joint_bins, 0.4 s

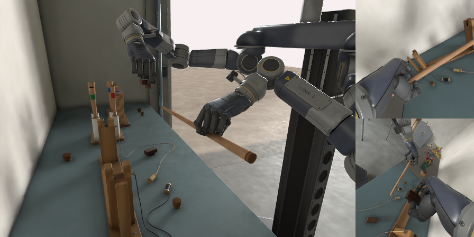R joints 41 95 -62 57 116 -98 -64, 551 -204 302, 5 6 -100, 0 100 6, 10, tips 18 29 107, 19 63 108, 6 45 63, -10 43 56, -22 42 51. L joints 31 64 -72 120 22 -94 67, 495 64 199, 30 -10 -95, -95 0 -30, 3, tips 18 -34 106, 18 -60 107, 6 -45 63, -10 -42 56, -22 -42 51. Torso joints 535. Base. Camera 842 516 449, -47 -82 -33, -87 50 0

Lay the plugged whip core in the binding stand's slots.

129 128 128 130 128 128 129 0 128 128 128 128 128 128 128 128 128 128 128 128 128 128 128 128 128 128 129 128 127 128 0 128 128 128 128 128 128 128 128 128 128 128 128 128 128 128 128 201 117 111
